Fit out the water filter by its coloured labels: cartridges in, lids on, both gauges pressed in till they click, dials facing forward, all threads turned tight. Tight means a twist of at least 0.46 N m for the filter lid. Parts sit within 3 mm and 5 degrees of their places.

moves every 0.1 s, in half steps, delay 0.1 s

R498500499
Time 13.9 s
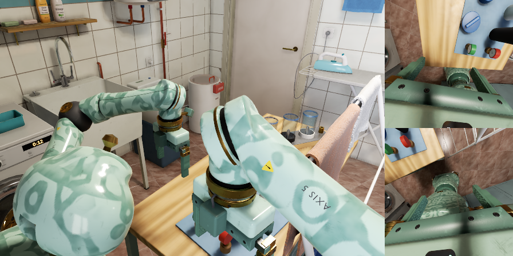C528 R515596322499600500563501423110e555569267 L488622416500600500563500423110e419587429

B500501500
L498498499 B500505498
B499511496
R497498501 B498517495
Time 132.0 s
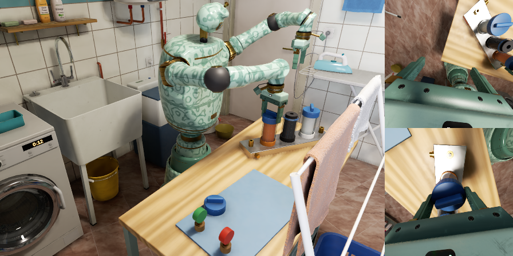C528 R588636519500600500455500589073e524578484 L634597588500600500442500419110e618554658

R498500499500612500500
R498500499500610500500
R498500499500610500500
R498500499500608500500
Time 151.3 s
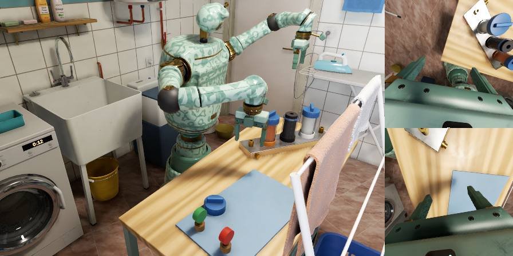C528 R556638473500600501588500453087e482591469 L634597588500600500442500419110e618554658

R441528416499464502503
R441528416498466499500
R441528419498466499500
R441528419498464499500
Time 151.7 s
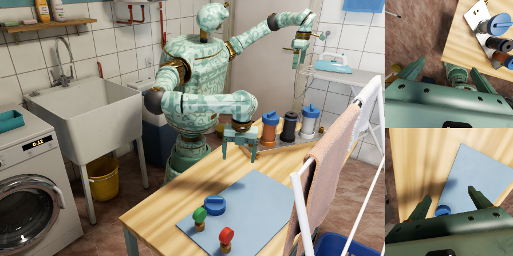C528 R542645452500600501598500481090e471592470 L634597588500600500442500419110e618554658

R442528417498464499500
R442528417497464501500
R445528420499466502500
R456524439500474500500
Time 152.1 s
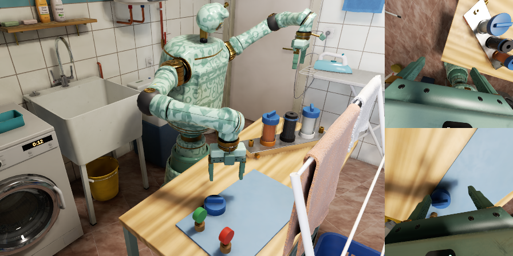C528 R528652434500600500600500508090e466593471 L634597588500600500442500419110e618554658

R471520459498482499500
R483512476497490501500
R493506488497496501500
R498502495498498499500
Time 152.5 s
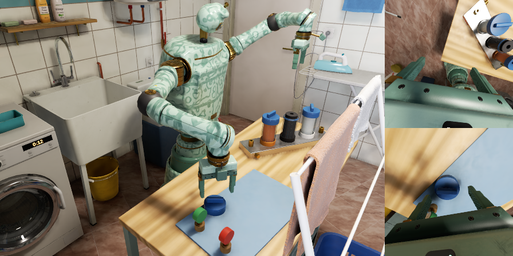C528 R521656424500600501597500523090e467595471 L634597587500600500442500419110e618554658

hold
hold
hold
hold
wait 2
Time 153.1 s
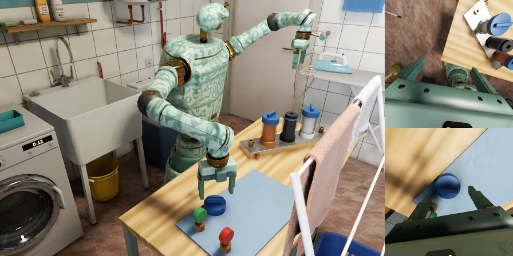C528 R521657423500600500597500524090e467595471 L634597587500600500442500419110e618554658

R502498501
hold
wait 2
R495514502
R493530501
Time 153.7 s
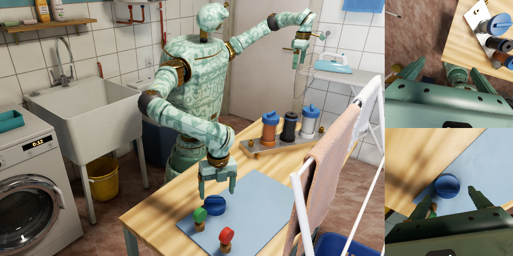C528 R521657423500600500597500524090e467595471 L634597588500600500442500419110e618554658

R495540502
R499540502
R499536502
R499530502
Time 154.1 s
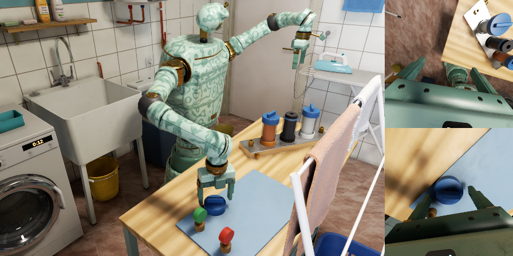C528 R520664423500600500597500524090e467598471 L634597587500600500442500419110e618554658

R498518499
hold
R499498502
R499498502500500500474
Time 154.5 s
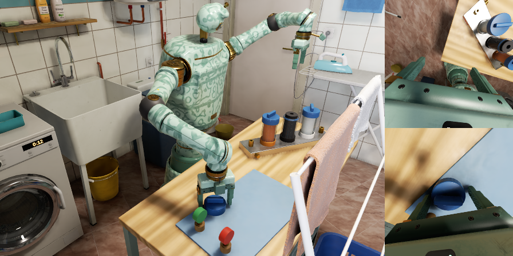C528 R520669423500600500597500524090e468599471 L634597587500600500442500419110e618554658

hold
hold
hold
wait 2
R505474507500496500500
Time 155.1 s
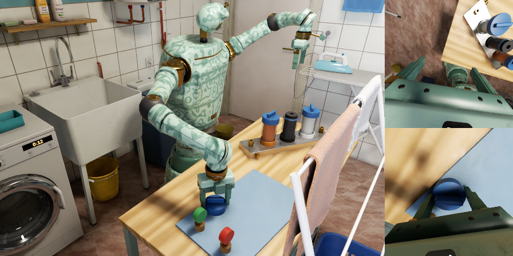C528 R520669423500600500597500524073e467599471 L634597588500600500442500419110e618554658

R515452519500492500500
R535448543500482500500
R554452564502470501500
R563456572502464501500
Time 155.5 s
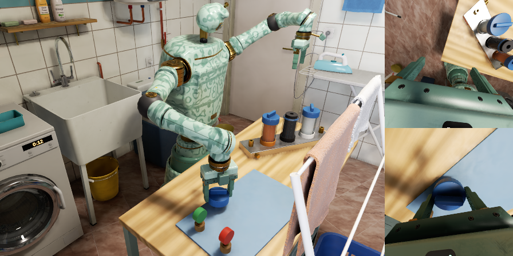C528 R523663426500600500596500528073e466597471 L634597587500600500442500419110e618554658

R564458575500464500500
R561460576500466500500
R564458575502466501500
R564458575502464501500
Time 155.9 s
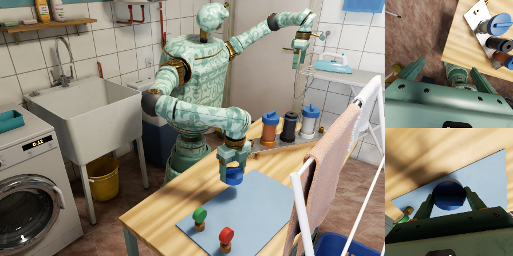C528 R538652444500600499583500555073e471594470 L634597587500600500442500419110e618554658

R564460575500464500500
R564458575501466498500
R562458574503466499500e553476501
R562458574502464501500e558474504
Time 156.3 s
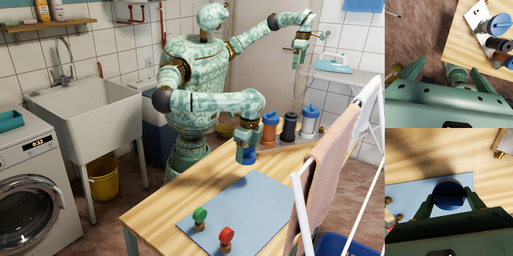C528 R552643460500600500566500575073e480590469 L634597588500600500442500419110e618554658

R565458573500464500500e565474507
R565460573500466500500
R564458575500466500500
R562460574501464498500
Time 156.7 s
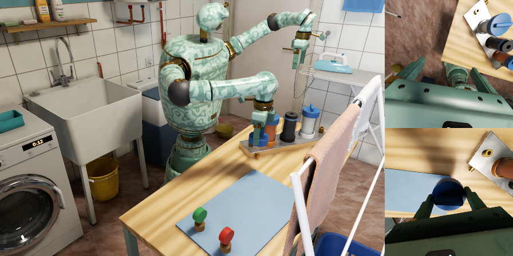C528 R567634476499600500543500590073e495584471 L634597587500600500442500419110e618554658

R562458574501464498500
R562460574500466500500
R562462574500466500500
R564470575501464498500
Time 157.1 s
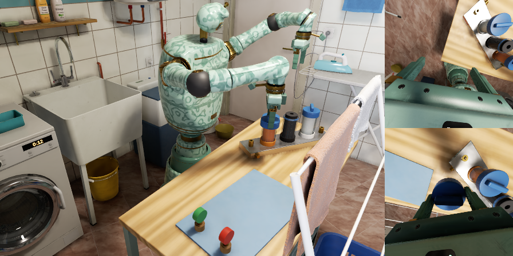C528 R581625493499600500518500598073e511578477 L634597587500600500442500419110e618554658

R566482576501464498500
R566492576501464498500
R566498576501464498500
R566504576501464498500
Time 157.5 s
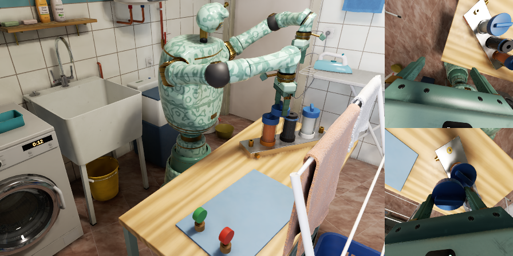C528 R593621508499600500493500600073e527574487 L634597588500600500442500419110e618554658

R562512570500468500500
R543522549500476500500
R522528528499486497500
R510524511501494498500
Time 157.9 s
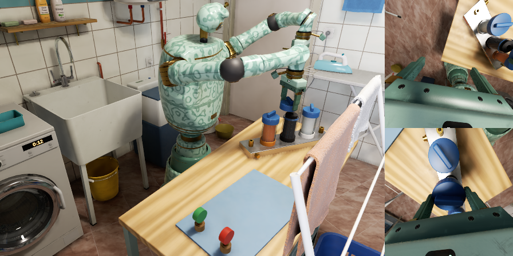C528 R608624524499600500467499594073e540574500 L634597588500600500442500419110e618554658

R505514504501498498500
hold
hold
hold
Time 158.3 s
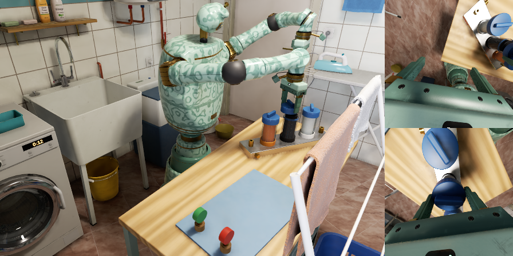C528 R609627526500600500464500593073e541577501 L634597587500600500442500419110e618554658

hold
hold
hold
R512510503
R524520505
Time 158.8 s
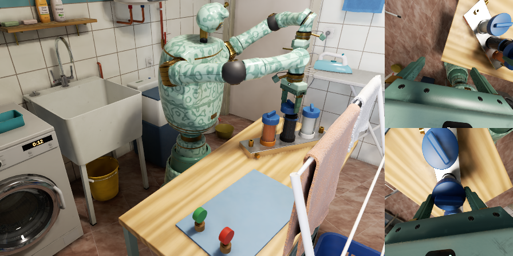C528 R610628526500600500464500593073e541577501 L634597588500600500442500419110e618554658

R520528505
R506530501
R498526499
R498518499501506498500
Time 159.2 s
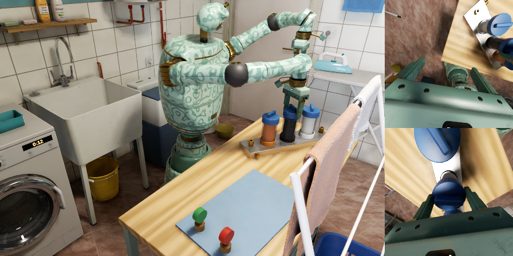C528 R613634527500600500464500593073e544580504 L634597588500600500442500419110e618554658

R500508500500542500500
R500506500500582500500
R500506500500600500500e501520498
R500506500500602500500
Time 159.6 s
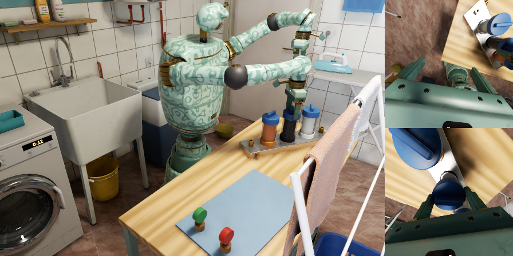C528 R613635527500600500504500600073e544582503 L634597588500600500442500419110e618554658

R500506500500604500500
R500506500500602500500
R500506500500602500500
R500506500500604500500
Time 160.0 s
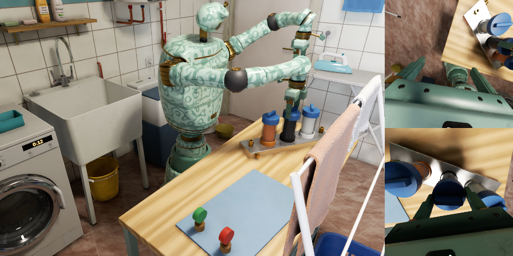C528 R613635527500600500572500569073e545585503 L634597588500600500442500419110e618554658

R500504500500602500500e504524502
R500504500502602501500
R500504500502604501500
R500504500502604501500
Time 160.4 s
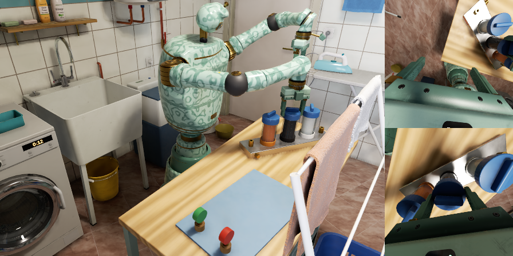C528 R613635527500600500600500499073e545589503 L634597588500600500442500419110e618554658

R500504500502602501500
R500504500502602501500
R500504500502604501500
R500504500502602501500e500506500
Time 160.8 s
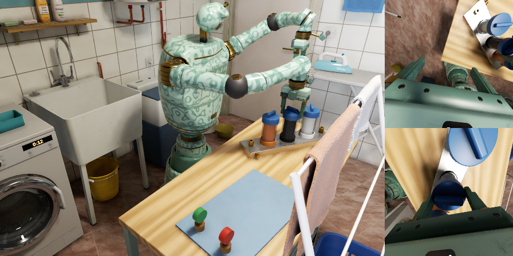C528 R613635527500600500577500436073e545592504 L634597588500600500442500419110e618554658

R500504500502602501500
R500504500502600501500
R500504500502576501500
R500504500503546499500
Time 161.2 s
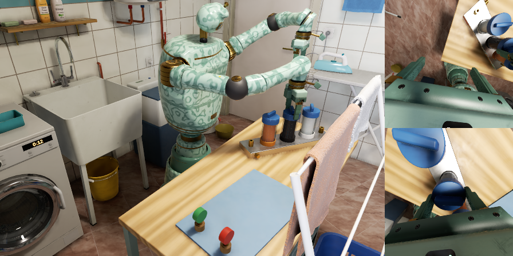C528 R613635527499600500512500401073e546594504 L634597588500600500442500419110e618554658

R500504500503522499500
hold
hold
R500504500503502499513
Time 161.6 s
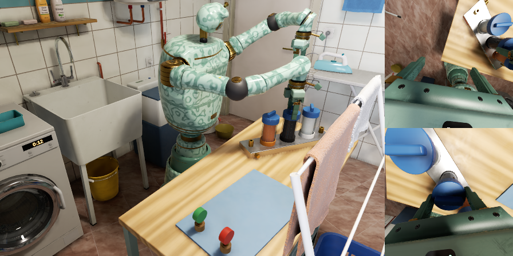C528 R613635527499600500491500400073e546595505 L634597588500600500442500419110e618554658

hold
R500502500
hold
R497498501500492500500
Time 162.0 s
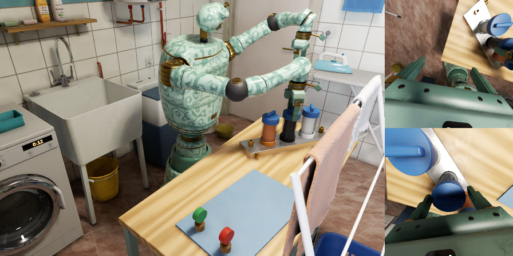C528 R613636526499600501490501401086e546596504 L634597587500600500442500419110e618554658

R499498502500454500500
R500498500500412500500
R498498499500394500500
R498498499500390500500
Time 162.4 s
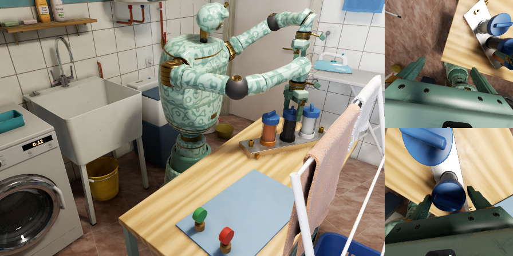C528 R613636526499600500534501406086e546594504 L634597588500600500442500419110e618554658

R499500502500390500500
R499500502501392498500
R499500502501390498500
R498498499500390500500
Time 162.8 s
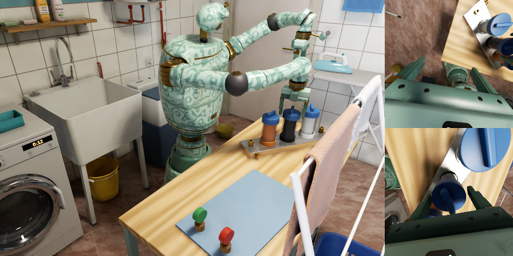C528 R613636527499600500593501462086e545589503 L634597588500600500442500419110e618554658

R498498499500392500500
R500498500501392498500
R499498502501392498500
R497498501500390500500
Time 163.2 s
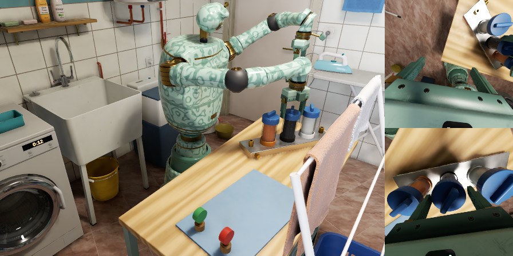C528 R613636527500600500590500543086e545585503 L634597588500600500442500419110e618554658

R497498501500390500500
R500498500501390498500
R500498500501390498500
R497500501500390500500e499492502
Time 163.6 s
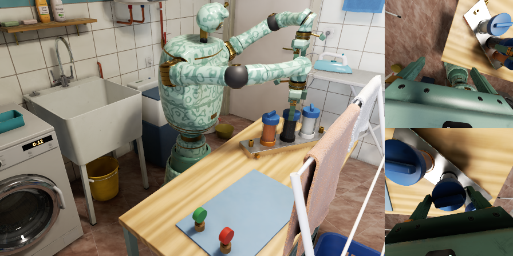C528 R613636527500600500529500596086e544582503 L634597588500600500442500419110e618554658

R499498502500390500500
R500500500500392500500
R498500499501392498500
R498498499501390498500
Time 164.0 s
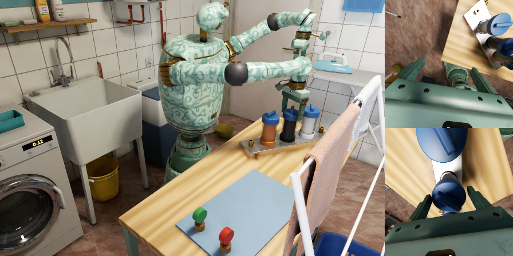C528 R613636527500600500448500586086e544580504 L634597588500600500442500419110e618553658

R498498499500390500500
R499498502500390500500
R499498502500392500500
R500498500500392500500e499496502
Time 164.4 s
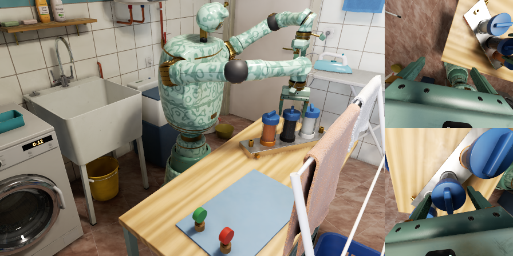C528 R613636527500600500404500529086e544577504 L634597588500600500442500419110e618553658

R499498502500390500500
R499500502500394500500
R497500501500422500500
R497498501500454500500
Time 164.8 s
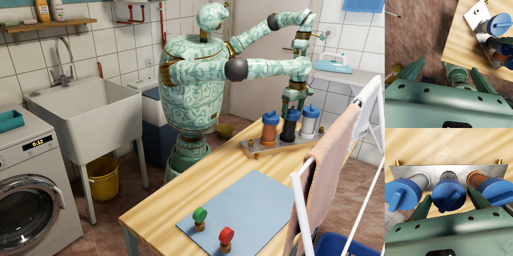C528 R613636527500600500417500444086e544576505 L634597588500600500442500419110e618554658

R500498500500478500500
hold
hold
R498498499500500500479
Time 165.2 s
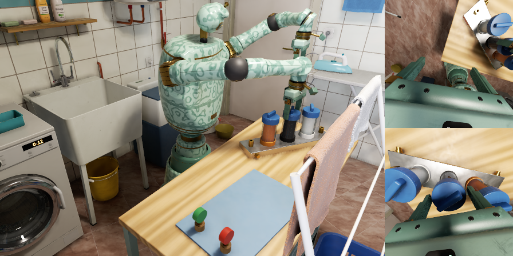C528 R613636527500600500427500432086e544575505 L634597588500600500442500419110e618554658

hold
hold
hold
R497498501500508500500
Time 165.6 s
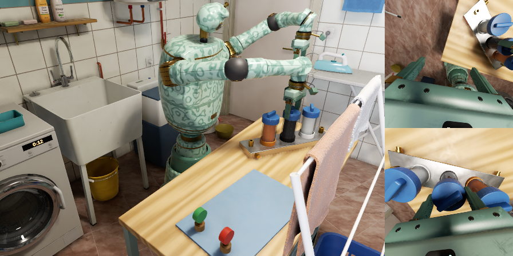C528 R613636527500600500427500432072e544575505 L634597588500600500442500419110e618554658

R497498501500548500500
R498500499500588500500
R498500499500606500500
R498500499500610500500
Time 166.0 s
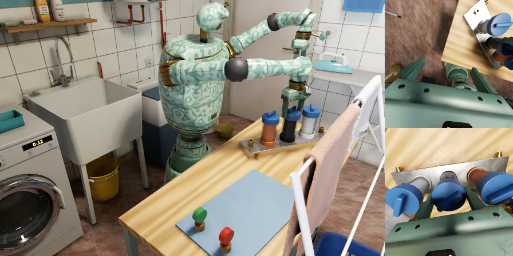C528 R613636527500600500408500461072e544576505 L634597588500600500442500419110e618554658

R498498499500610500500e501516494
R498498499500610500500
R498498499500610500500
R498498499499610502500
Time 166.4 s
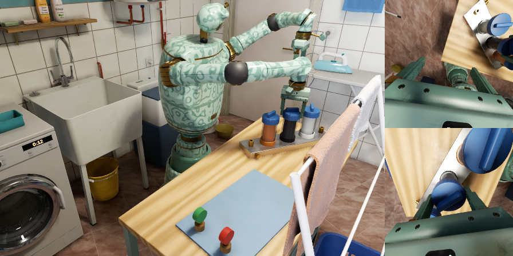C528 R613636527500600501409500542072e544579504 L634597588500600500442500419110e618554658

R498498499499610502500
R498498499499608502500
R498498499499610502500
R498498499499610502500
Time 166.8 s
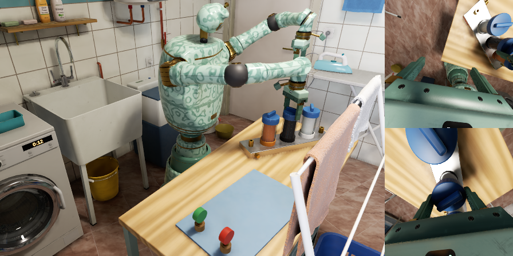C528 R613636527500600500480500598072e544580503 L634597588500600500442500419110e618554658

R498498499499610502500
R498498499501610503500
R498498499501610503500
R498498499502610501500e503520499
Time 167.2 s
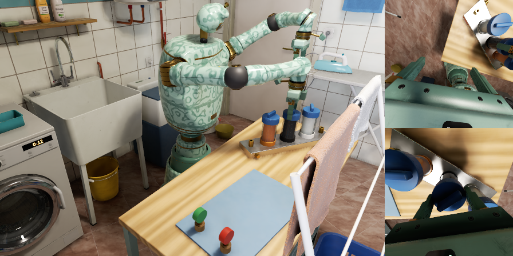C528 R613636527500600500559500580072e544582503 L634597588500600500442500419110e618554658

R498498499502610501500
R500498500502610501500
R500498500502610501500
R500498500502608501500
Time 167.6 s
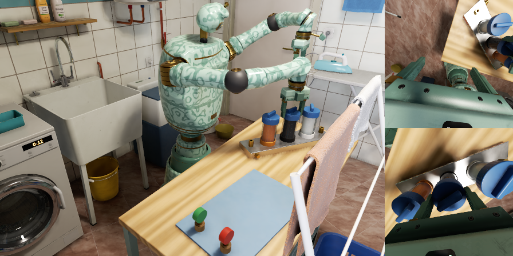C528 R613636527500600500598500520072e545586503 L634597588500600500442500419110e618554658

R500498500502608501500
R498498499502610501500
R500498500502610501500
R500498500503610499500
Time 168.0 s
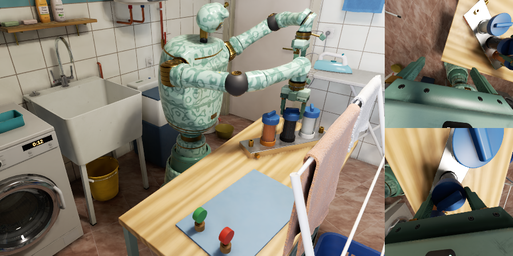C528 R613636527500600500574500433072e545589503 L634597588500600500442500419110e618554658

R500498500503608499500
R500496500501604498500e501524503
R500496500501578498500
R500496500501548498500
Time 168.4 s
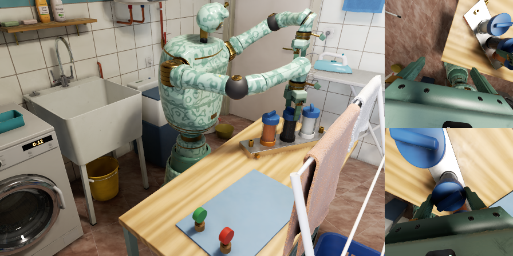C528 R613636527499600500505500400072e545593504 L634597588500600500442500419110e618554658

R500496500501522498500
hold
hold
R500496500501500498513
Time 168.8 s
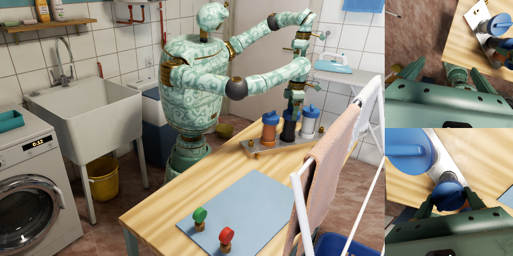C528 R613636527499600500490500401072e546595504 L634597588500600500442500419110e618554658

hold
hold
hold
R499500502500490500500
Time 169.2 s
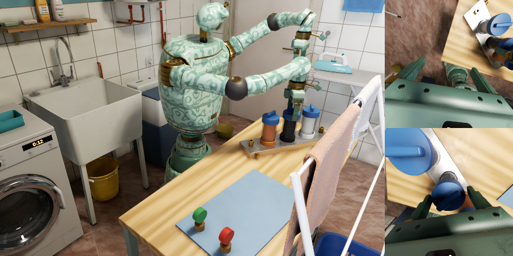C528 R613636526500600500489500401085e546594504 L634597587500600500442500419110e618554658

R497500501500452500500
R497500501500412500500
R500498500500394500500
R500498500500390500500
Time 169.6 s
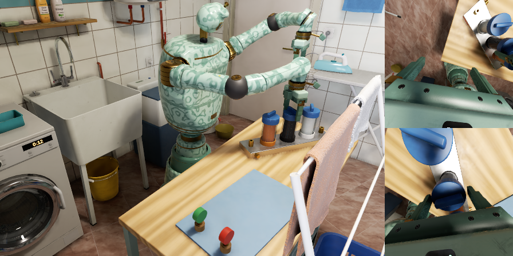C528 R613636527500600500534500406085e545593503 L634597588500600500442500419110e618554658

R499498502500390500500
R497498501500390500500
R498498499500390500500
R498500499501390498500
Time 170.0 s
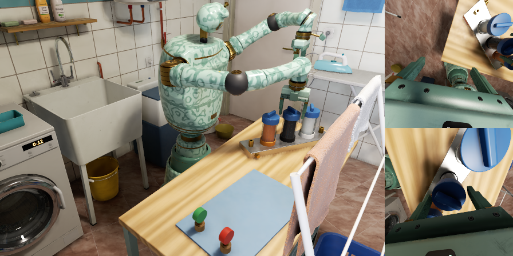C528 R613636527500600500588501453085e545588503 L634597588500600500442500419110e618554658

R500500500501392498500
R499498502500392500500e499490502
R499498502500390500500
R499498502500390500500
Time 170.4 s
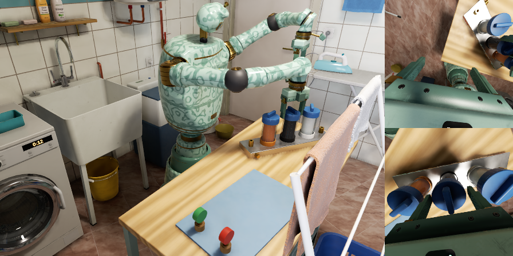C528 R613636527500600500590500543085e545585503 L634597588500600500442500419110e618554658

R498500499500392500500
R498500499501392498500
R498498499501390498500
R499498502500390500500
